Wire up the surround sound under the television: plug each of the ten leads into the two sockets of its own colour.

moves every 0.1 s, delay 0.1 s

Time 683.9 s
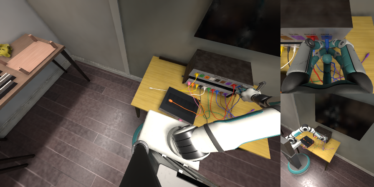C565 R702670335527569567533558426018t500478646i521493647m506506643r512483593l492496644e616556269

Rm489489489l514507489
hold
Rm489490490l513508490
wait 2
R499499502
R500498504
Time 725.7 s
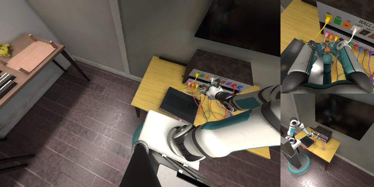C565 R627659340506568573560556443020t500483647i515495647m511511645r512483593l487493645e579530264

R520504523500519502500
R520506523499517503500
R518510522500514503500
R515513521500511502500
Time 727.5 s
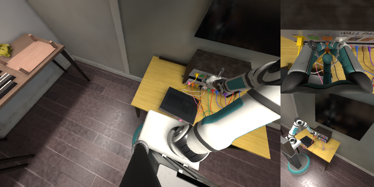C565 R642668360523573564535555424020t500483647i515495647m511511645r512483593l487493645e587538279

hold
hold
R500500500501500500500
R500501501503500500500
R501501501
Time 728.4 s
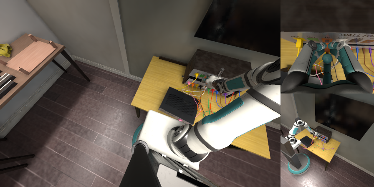C565 R643669362523572566535557426020t500483647i515495647m511511645r512483593l486493645e588539280

hold
hold
hold
hold
R501498501502500504500
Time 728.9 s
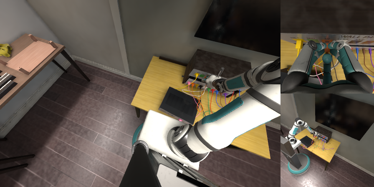C565 R643669362523572566535557425020t500483647i515495647m511512645r512483593l486493645e588539281

R502498502504500509500
R503499502505500511500
R503500502504500510500
R502500502503500506500
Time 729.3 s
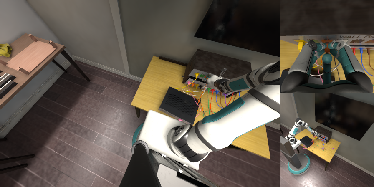C565 R643668363515571569527564428019t500483647i515495647m510512645r512483593l485494645e592541280

hold
hold
hold
hold
R501500502499500497500
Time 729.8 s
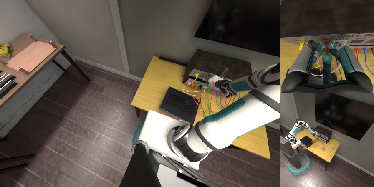C565 R644668363512570570525566429019t500483647i515495647m510512645r512483593l485494646e592541280

R500500503498500494500
R501499505
R502498506
R503498505500500500500
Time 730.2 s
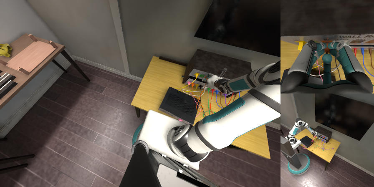C565 R644669363516571569528563428019t500483647i515495647m508513645r512483593l484495646e591541281

hold
R502499503
R501500502
hold
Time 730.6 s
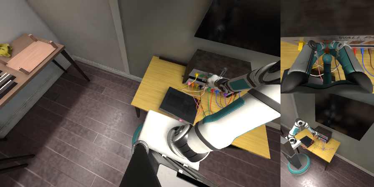C565 R644668363516571568528563428019t500483647i515495647m508513645r512483593l484495646e591541281

hold
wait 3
R502499504
R503499506
R503498507
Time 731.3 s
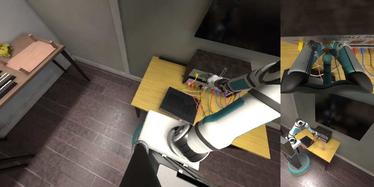C565 R644668363516571568528563428019t500483647i515495647m508513644r512483593l484495646e591541281

R503498508
hold
hold
Ri501499501
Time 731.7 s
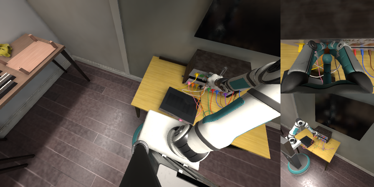C565 R644668365516571568528563428018t500484646i515496646m509512644r512483593l483495646e591541281

Rt500501500i502498501
Rt500501499
Ri503497501
Rt500499500i503496502
Ri504496502
hold
hold
R501499501
R500499500
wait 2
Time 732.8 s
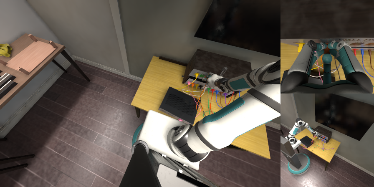C565 R644668364516571568528563428019t500484646i516494647m509511644r512483593l484494646e591541281

Ri500501500m501503498l498499499
Rm505506500l492498500
Ri499502500m505506500
Rm505506499l492497499
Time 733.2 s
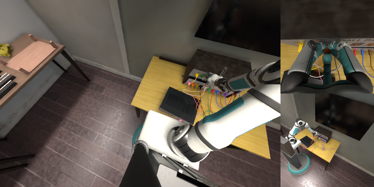C565 R644668364516571569528563428020t500484646i515496646m511514643r512483593l479493646e591541281

R500500499i501499501m505506499l499499500
Rt500500501i502498501m506507500l502500500
hold
hold
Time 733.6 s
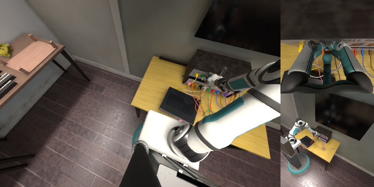C565 R644668364516571569528563428021t500485646i515497646m513515640r512483593l478492646e591541281

hold
hold
hold
hold
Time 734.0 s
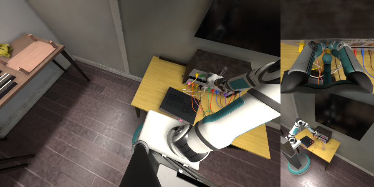C565 R644668364516571568529563428021t500485647i515496646m513515640r512483593l479492645e591541281

hold
R500500494
R498500491
Rt500499500i500499500m498501503l501501500
R500500496m495498502
